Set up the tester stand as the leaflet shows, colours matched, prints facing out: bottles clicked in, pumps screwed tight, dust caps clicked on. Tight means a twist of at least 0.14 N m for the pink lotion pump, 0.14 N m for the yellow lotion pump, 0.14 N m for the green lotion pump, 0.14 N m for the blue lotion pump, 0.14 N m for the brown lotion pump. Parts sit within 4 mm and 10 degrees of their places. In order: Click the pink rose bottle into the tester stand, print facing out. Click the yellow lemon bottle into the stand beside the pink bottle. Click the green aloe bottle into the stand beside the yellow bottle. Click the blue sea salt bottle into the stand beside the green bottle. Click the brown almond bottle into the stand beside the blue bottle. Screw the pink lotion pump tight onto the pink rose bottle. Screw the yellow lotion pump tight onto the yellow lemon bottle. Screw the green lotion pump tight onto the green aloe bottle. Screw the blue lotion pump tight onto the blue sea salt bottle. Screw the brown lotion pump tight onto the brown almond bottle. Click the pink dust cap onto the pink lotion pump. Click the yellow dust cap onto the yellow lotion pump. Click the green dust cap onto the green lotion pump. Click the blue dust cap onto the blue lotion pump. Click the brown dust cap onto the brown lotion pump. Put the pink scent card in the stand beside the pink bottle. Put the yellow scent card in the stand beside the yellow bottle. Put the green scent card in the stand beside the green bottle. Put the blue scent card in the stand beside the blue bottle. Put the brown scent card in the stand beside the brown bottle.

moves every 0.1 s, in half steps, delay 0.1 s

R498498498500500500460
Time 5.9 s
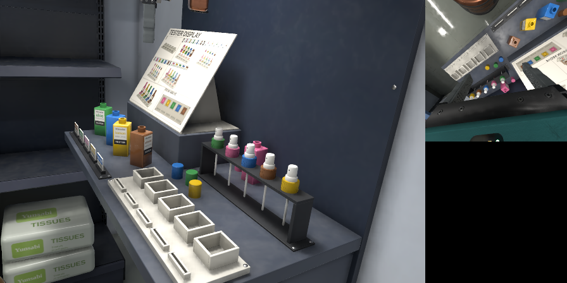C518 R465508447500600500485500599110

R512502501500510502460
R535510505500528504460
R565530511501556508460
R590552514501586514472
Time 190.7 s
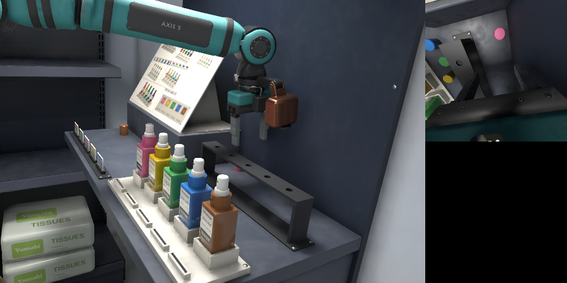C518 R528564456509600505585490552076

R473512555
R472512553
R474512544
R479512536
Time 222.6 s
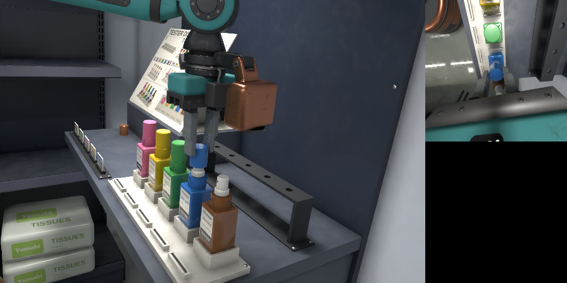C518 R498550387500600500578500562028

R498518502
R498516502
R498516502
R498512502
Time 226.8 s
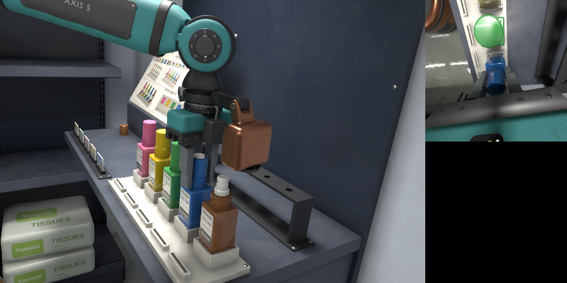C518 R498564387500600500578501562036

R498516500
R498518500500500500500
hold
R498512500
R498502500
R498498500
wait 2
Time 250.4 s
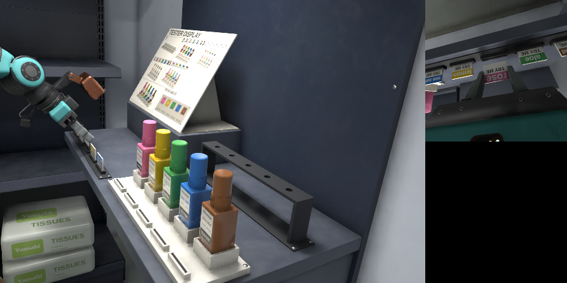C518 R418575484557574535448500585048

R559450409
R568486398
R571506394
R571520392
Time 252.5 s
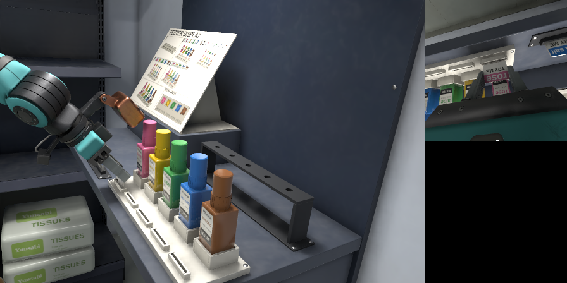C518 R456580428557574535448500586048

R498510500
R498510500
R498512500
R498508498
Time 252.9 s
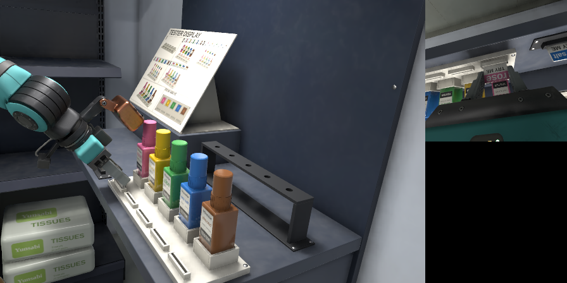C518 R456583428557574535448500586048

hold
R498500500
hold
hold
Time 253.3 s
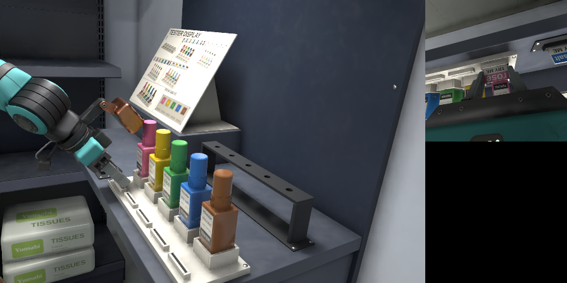C518 R456583428557574535448500586048

R498498500500500500511
hold
hold
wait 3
R498474498
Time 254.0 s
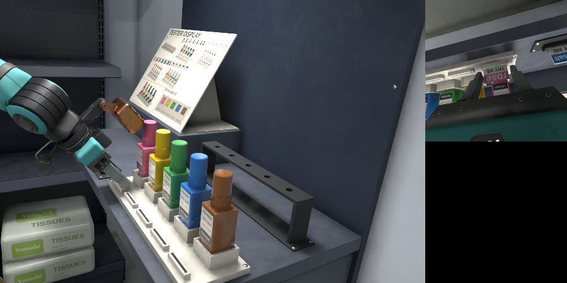C518 R456583428557574535448500586059

R498448500
R491410509
R482392526
R460404554
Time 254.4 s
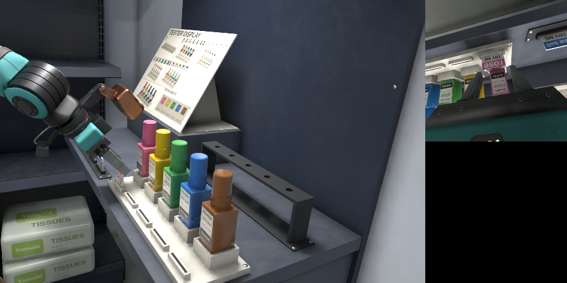C518 R455573429557574535448500586059

R441436583
R426480603
R423508609
R423530609
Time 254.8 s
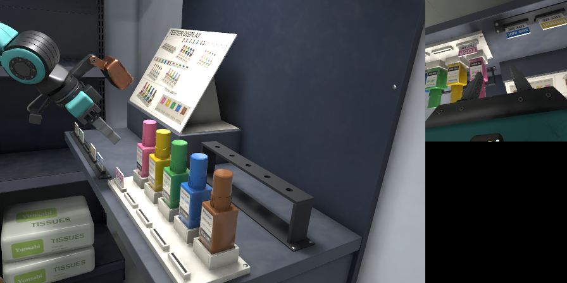C518 R445563444557574534449500586059

R423536607
R428540600
R435538590
R450536568
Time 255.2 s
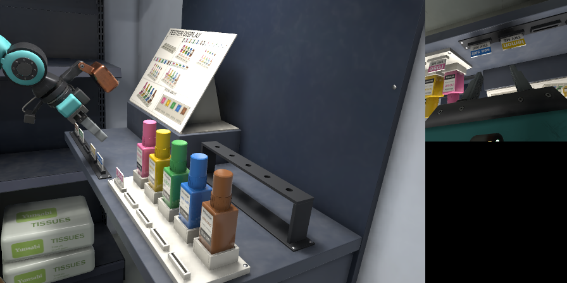C518 R431571464558574534449501586059

R466530547
R480522526
hold
hold
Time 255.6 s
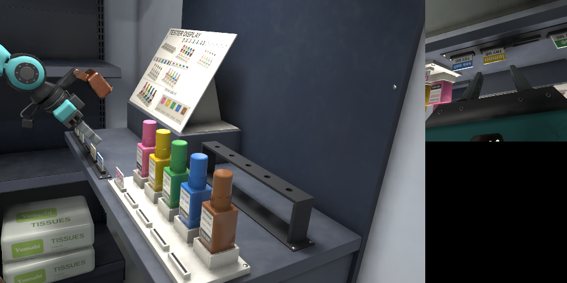C518 R427575470558574534448500586059

hold
hold
R498522500
R500544500
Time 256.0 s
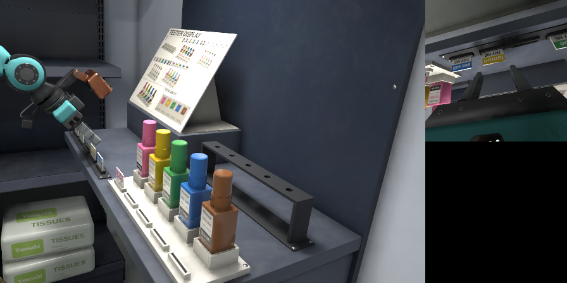C518 R427576470557574535448500585059

R500554500
R498548500
R498528498
R498512498
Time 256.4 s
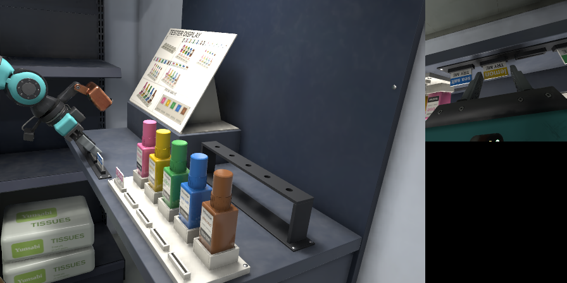C518 R427585470557574535448500585059

hold
R498498500
R498498500500500500460
R498498500500500500460
R498498500500500500460
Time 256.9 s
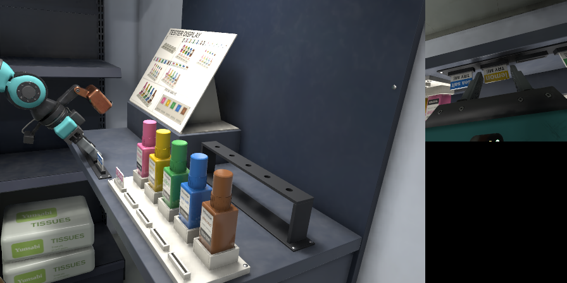C518 R427585470557574535448500585053

R498498500500500500490
R498498500500500500490
R498498500500500500490
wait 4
R500474498
R502446496
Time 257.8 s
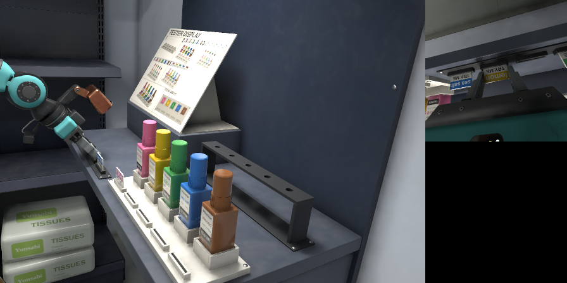C518 R427585470557574535448500585048

R509412483
R519394464
R539400438
R557420415
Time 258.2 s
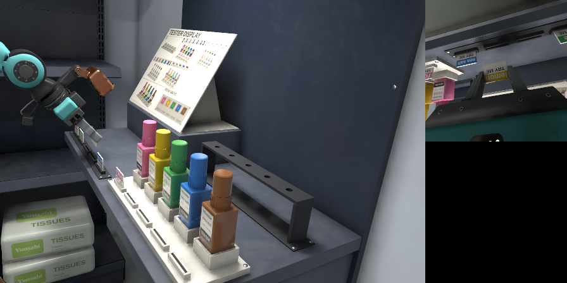C518 R429570466557574535448500585048

R568452398
R573474389
R577490385
R578494383
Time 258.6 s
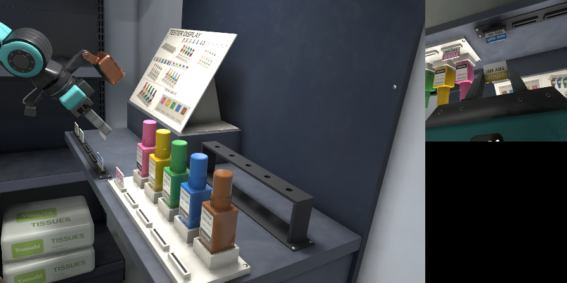C518 R441562449557574536448499585048

R578498381
R578502381
R576520383
R573542389
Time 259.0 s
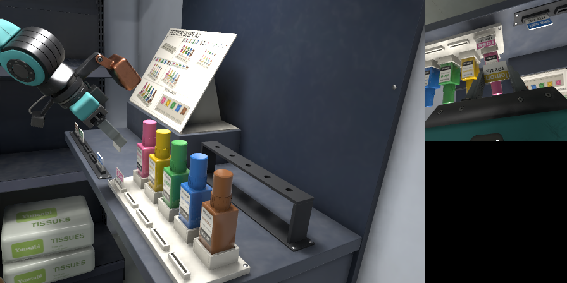C518 R455561428557574536448499585048

R557566411
R539582438
R519578466
R509562483
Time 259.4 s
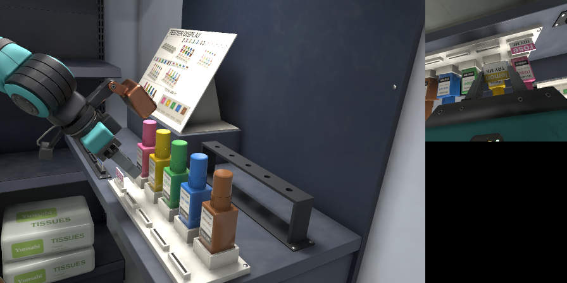C518 R465573413557574535448499585048

R501534494
R498514498
hold
R498500500
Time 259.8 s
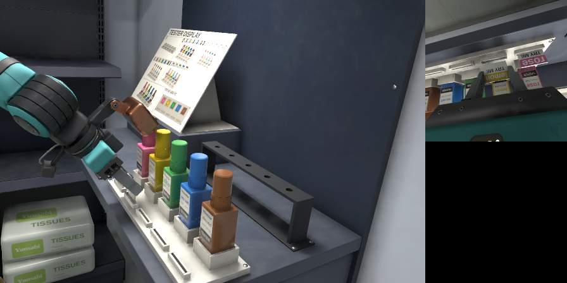C518 R466579412557574535448500586048

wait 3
R498498500
R498502500
R498506500
R498508500
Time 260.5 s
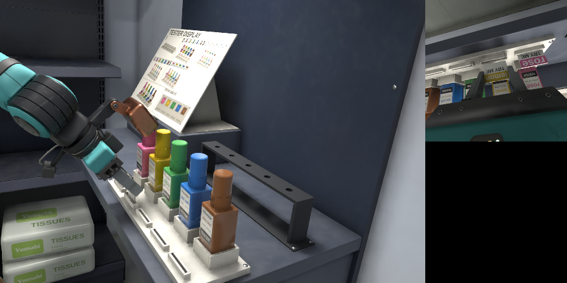C518 R466580412557574535448500586048

R498508500
R498508500
R498510500
R498510500
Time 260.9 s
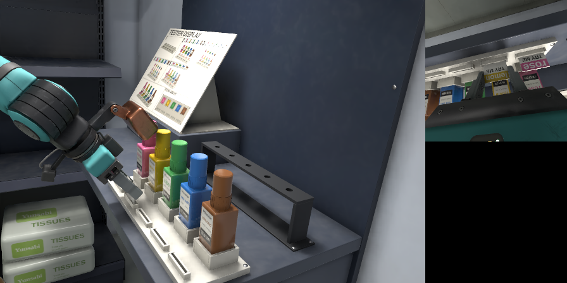C518 R466582412557574535448500586048

R498508500
hold
hold
hold
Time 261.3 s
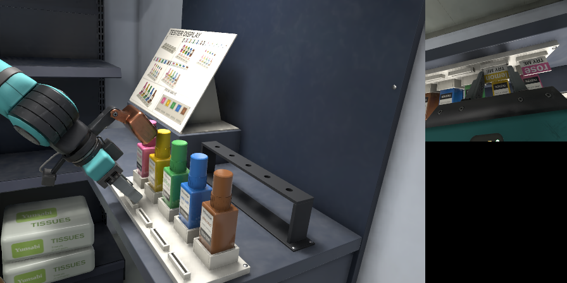C518 R466583412557574535448500586048

R498498500500500500511
hold
hold
hold
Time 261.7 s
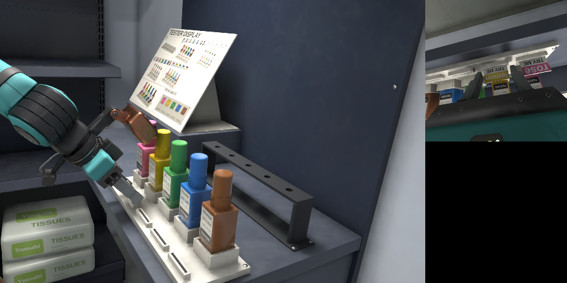C518 R466583412557574535448500586059

hold
hold
R500470500
R498440502
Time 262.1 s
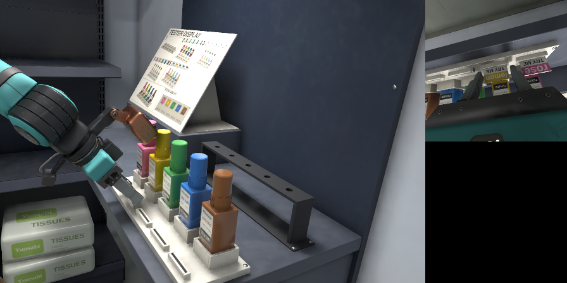C518 R466582412557575535448500586059

R493398509
R484376519
R468376547
R450398574
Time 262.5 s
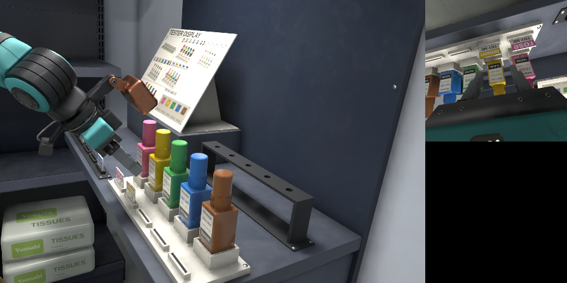C518 R463563415557575535448500586059

R432440602
R422480617
R418508621
R420522621
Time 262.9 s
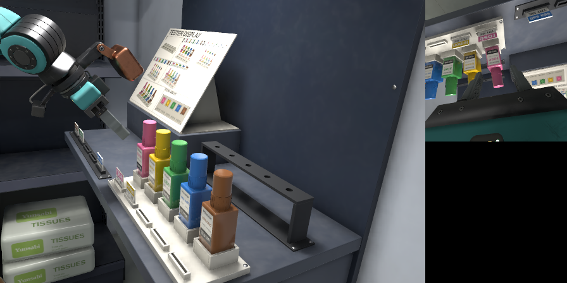C518 R451556435557575534449500586059

R422526619
R424526617
R423526613
R423526611
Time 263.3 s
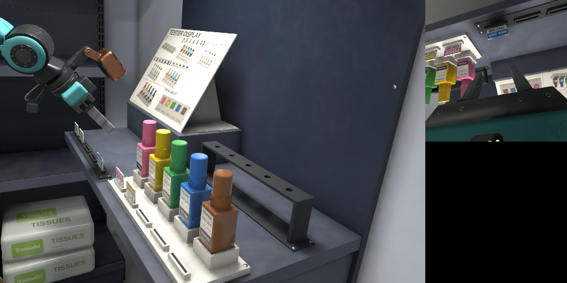C518 R438561456558575534449501586059

R425526611
R427524611
R427526613
R425528615
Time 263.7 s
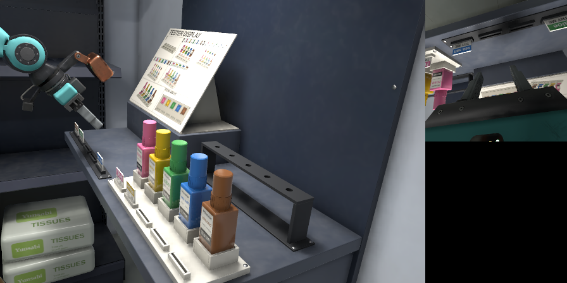C518 R425566475558574534449501586059

R423528615
R425530611
R431534604
R445534583
